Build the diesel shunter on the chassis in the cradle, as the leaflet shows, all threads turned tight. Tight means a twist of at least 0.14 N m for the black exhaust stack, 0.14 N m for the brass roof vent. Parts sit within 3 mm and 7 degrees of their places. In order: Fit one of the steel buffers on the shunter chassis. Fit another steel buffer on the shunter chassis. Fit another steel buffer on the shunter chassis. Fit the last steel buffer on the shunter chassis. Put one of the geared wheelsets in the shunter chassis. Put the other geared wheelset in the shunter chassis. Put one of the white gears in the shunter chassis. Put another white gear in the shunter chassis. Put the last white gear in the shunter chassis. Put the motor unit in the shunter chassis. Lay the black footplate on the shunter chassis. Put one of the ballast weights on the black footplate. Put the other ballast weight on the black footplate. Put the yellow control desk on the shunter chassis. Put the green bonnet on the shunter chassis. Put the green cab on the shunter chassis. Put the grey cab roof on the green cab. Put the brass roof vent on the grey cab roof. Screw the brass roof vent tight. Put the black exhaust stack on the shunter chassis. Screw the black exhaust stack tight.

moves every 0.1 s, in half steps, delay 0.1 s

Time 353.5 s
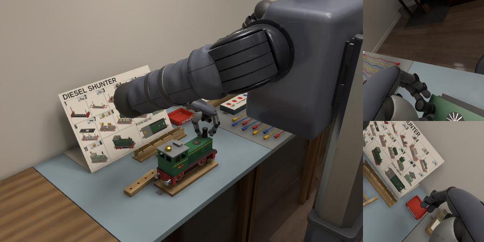C528 R546610567500600500407500537078t515500624i524593626m507593626r490540566l479539559e650558560 L522659523502600500404502471026t515473624i524432625m506432625r490460561l478460556e468594446

L502500500500434500500r500500502l500500502
L500500500500436500500r499499502l501501502
L498500502500438500500l501501502
L498500502500440500500
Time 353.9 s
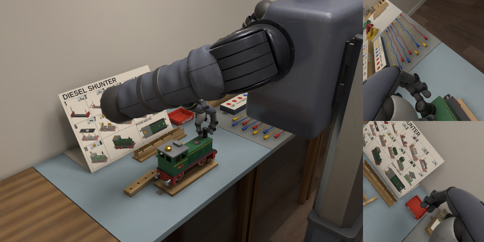C528 R547610567500600500407500537078t515500624i524593626m507593626r490540566l479539559e650558560 L522659523502600501430502428027t515474624i524432625m506432625r490460565l479461559e463593440

L498500502500440502500r500500501
L496500500500436502500
L496500500500434500500
L498500498500430500500
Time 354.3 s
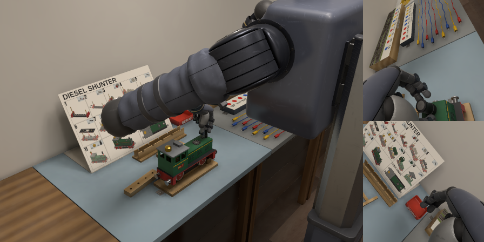C528 R547610567500600500407500537078t515500624i524593626m507593626r490540566l479539559e650558560 L522659523501600501471502404027t515474624i524432625m506432625r490460566l479461560e468603434

L500500498500424500500t500499500i500501500m500502500
L502502498498426500500t500496500i500505500m500505500
L504506498498436502500m500505500
L504508500498452502500t499496500i500505500m500505500
